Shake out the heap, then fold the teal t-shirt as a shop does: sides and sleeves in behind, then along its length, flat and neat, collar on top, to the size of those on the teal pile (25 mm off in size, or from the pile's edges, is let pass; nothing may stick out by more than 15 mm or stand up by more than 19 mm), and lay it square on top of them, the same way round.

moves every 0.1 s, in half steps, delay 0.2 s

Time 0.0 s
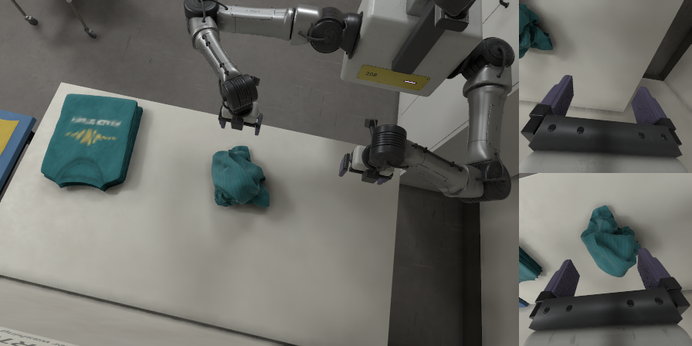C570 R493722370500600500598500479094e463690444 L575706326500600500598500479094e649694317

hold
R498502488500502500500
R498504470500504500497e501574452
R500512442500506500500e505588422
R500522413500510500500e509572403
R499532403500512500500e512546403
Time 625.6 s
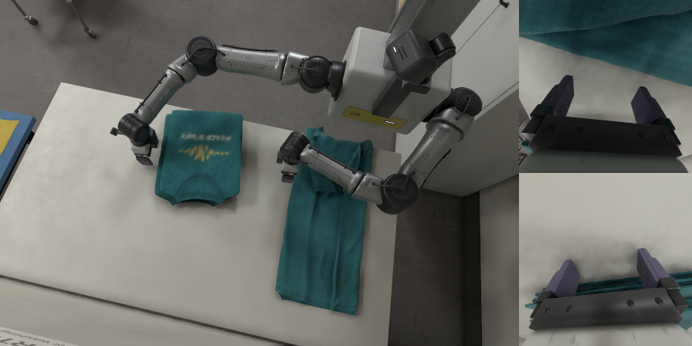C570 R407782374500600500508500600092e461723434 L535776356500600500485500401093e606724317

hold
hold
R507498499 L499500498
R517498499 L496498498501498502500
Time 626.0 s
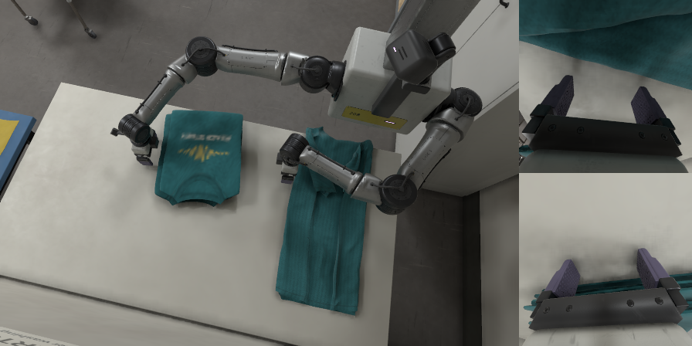C570 R407783374500600500508500600092e460723434 L535779356500600500485500401093e606725317

R531500497
R540500495
R544500494
R546500495500502497500
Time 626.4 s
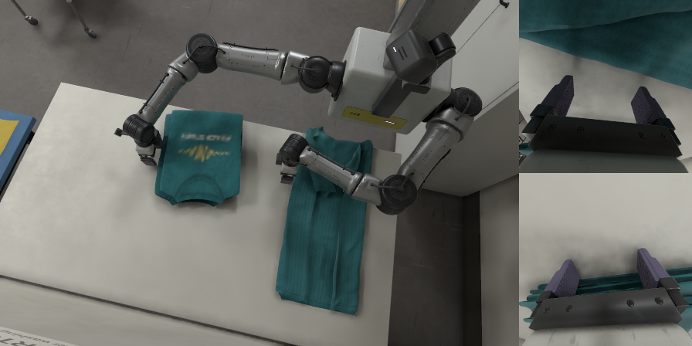C570 R412783373499600500508500600092e461722437 L535779356500600500486500401093e606725317

R547500494
R546500492500502500500
R546500492500502500500e503500516
R544500494500504500500 Le500496500
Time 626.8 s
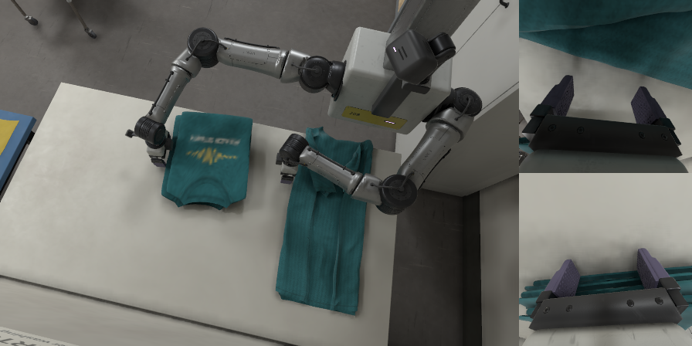C570 R420783373500600500509500600092e462720441 L535779356500600500486500401093e606725317

R546500495e502498514
R546500495
R546502495500502497500
R546500495
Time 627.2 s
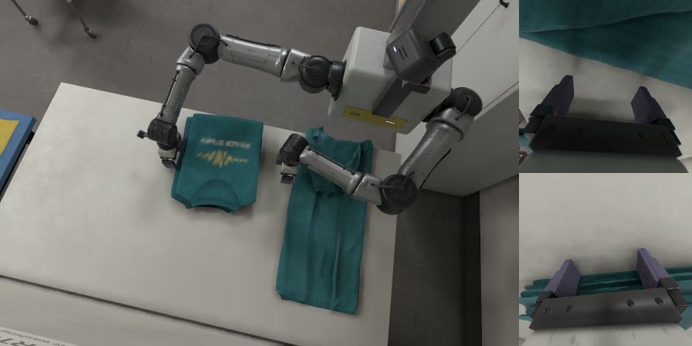C570 R430783371499600500511500599092e463719444 L535779356500600500486500401093e606725317

R546500495500502500500
R544500496500502500500
R541502499500502500500
R536502499500502500500
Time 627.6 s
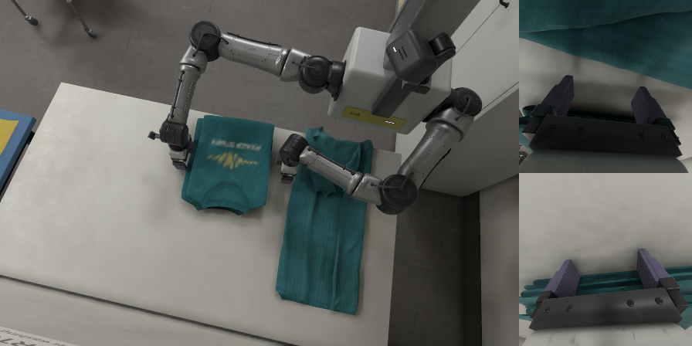C570 R440783370500600500513500599092e463719446 L535779356500600500486500401093e606725317

R526500499
R516500500
R507500499
hold
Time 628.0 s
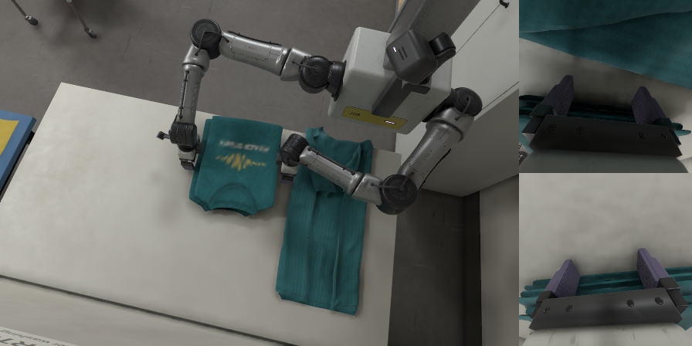C570 R447783370500600500514500599092e464718448 L535779356500600500486500401093e606725317

hold
R509500495
R518500493
R522500492
R522500495
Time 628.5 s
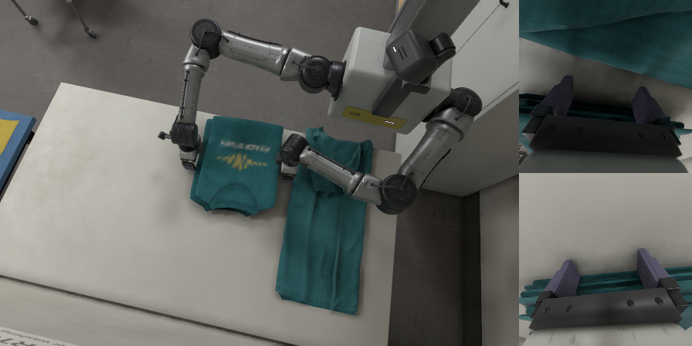C570 R448783369500600500514500599092e464718447 L535779356500600500486500401093e606725317

R521500497
R520500499
R517500496
R513500497
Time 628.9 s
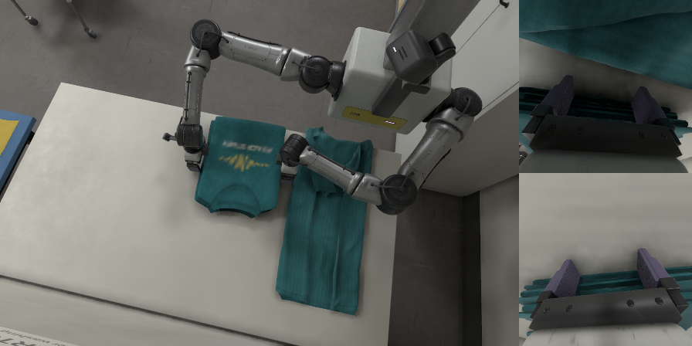C570 R452783368500600500514500599092e464718447 L535779356500600500486500401093e606725317

R509500498
hold
hold
R507502499
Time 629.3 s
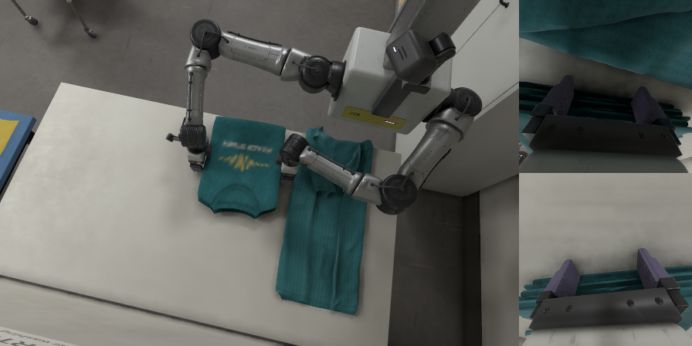C570 R455783368500600500514500599092e464718447 L535779356500600500486500401093e606725317

R510502499
R512500498502500499500
R512500498
hold
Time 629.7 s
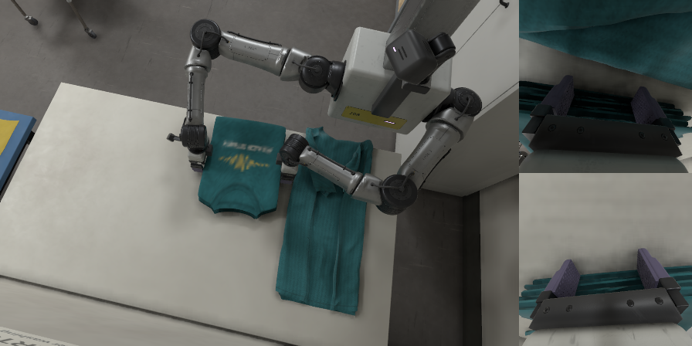C570 R456783368500600500514500599093e464718447 L535779356500600500486500401093e606725317

hold
hold
R497500500 L503500500
R488492502 L507494499
R486458502 L509468498
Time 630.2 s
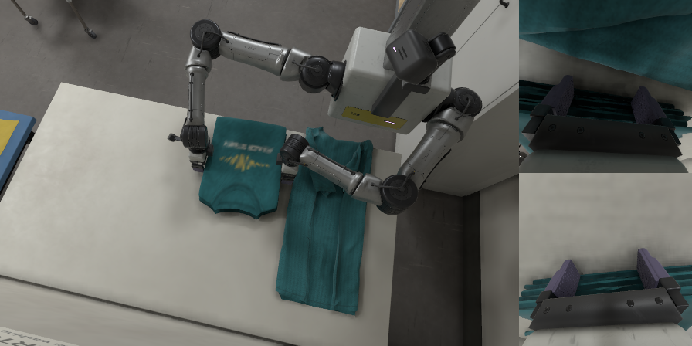C570 R456783368500600500514500599092e464718447 L535779356500600500487500401093e606725317

R490426501 L506444498
R495426497 L505442496
R498444494e499506498 L508454494
R504450486 L514454483
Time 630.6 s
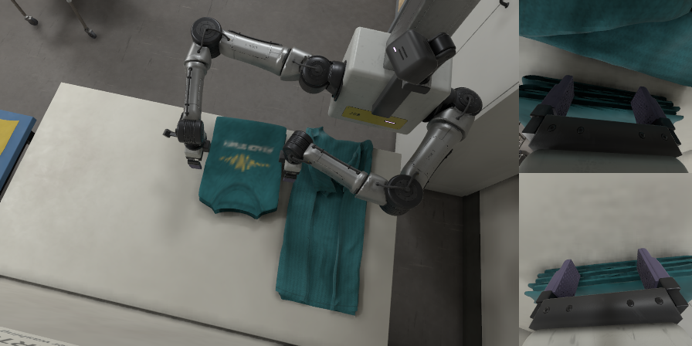C570 R454772368500600500514500599092e464717448 L537771356499600500486500401093e608722316

R509452477 L519452473
R514466464500502500500 L523466465500502500500e528476481
R518484453500502500494 L525486458500502500495
R527494443500504500500 L530496448502502499500
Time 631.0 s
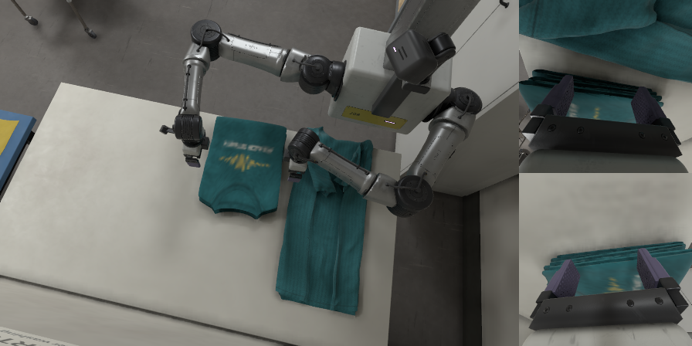C570 R455763365500600500514500599092e464718446 L539763353499600500486500401093e611716313

R536496435500504500491 L533498440502502499492
R544496425 L535498433500502500500
R549496419500502500493 L536498428499502498491
R552496413 L537498424499502498500
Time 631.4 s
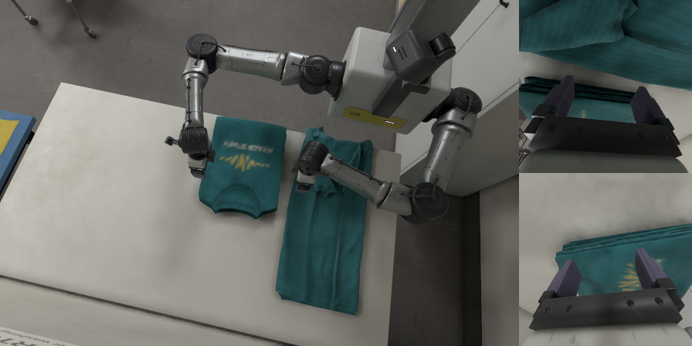C570 R461760352500600501517499599084e461721435 L546760340500600501484501401086e620715308

R554498409500502500496 L539498419500502500497
R557498407e504512397 L539498417500502500500
R561498406500502500497 L539498414500502500497
R560498407498504501500 L538500412500502500500e554496483
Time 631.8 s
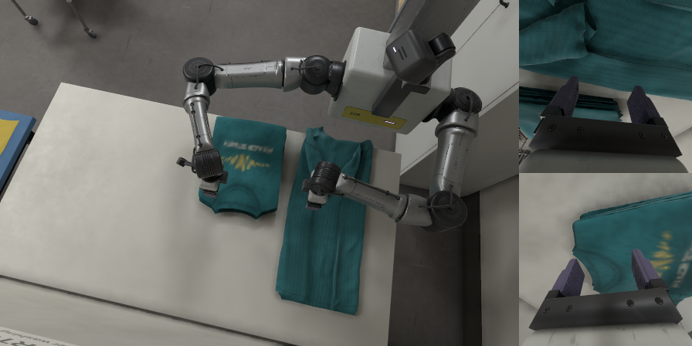C570 R473760333500600501518499598076e459726415 L554760324500600501482501402079e631716302

R560500410498504501497 L537500414500502500500
R558500414499502498500 L537498414500502500500
R555502416499502498497 L535500415500502500495
R552502419 L534500416498502501500
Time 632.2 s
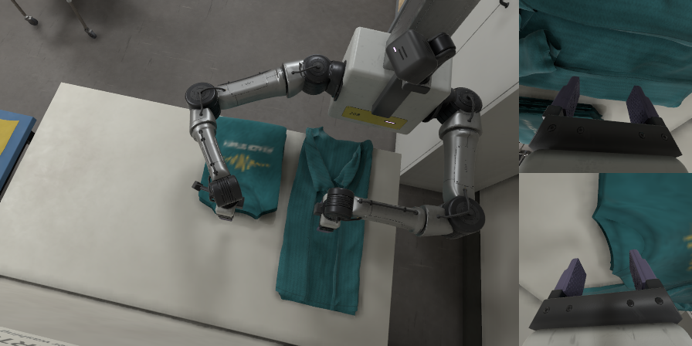C570 R486759313500600500520500598071e463728393 L562760305500600501481501402076e643716298

R550502423500500500497 L532500420497502500496
R550504426 L529502423
R550506426498500501497 L527504424500502500497
R550510426 L526506425e514500498
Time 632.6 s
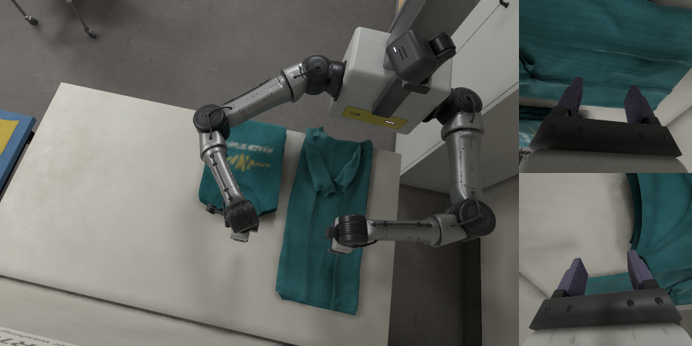C570 R497760296501600501521499598065e470729374 L570760287500600500479500402067e650717297

R550512426500500500497e551496430 L524510424500500500496e506500498
R551514427 L523512422e500502500
R550514426498500501497 L522516424498500501497
R551518427 L523520425
